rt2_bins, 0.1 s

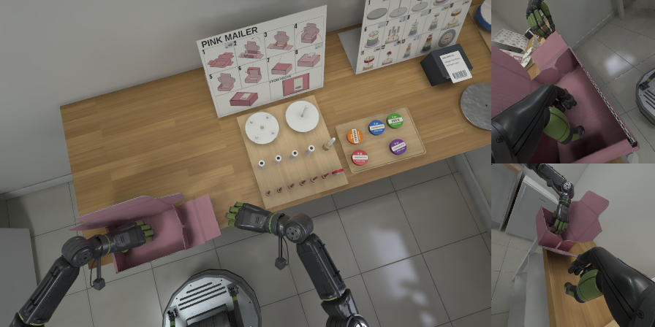R 416 -321 88, 16 29 -94, 53 78 34, 21, tips 15 31 124, 21 65 125, 4 70 125, -13 68 122, -28 71 109. L 478 10 19, 1 2 -100, 0 100 2, 45, tips 15 -17 124, 21 -76 126, 4 -77 126, -13 -77 121, -27 -79 109. Base. Camera 381 -335 1050, 21 -8 -97, -35 -94 0

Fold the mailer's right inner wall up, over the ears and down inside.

0 131 128 124 138 120 132 190 128 127 129 128 128 128 128 128 128 128 127 128 128 128 128 128 128 128 128 128 128 129 128 128 128 128 128 128 128 128 128 128 128 128 128 128 128 128 128 128
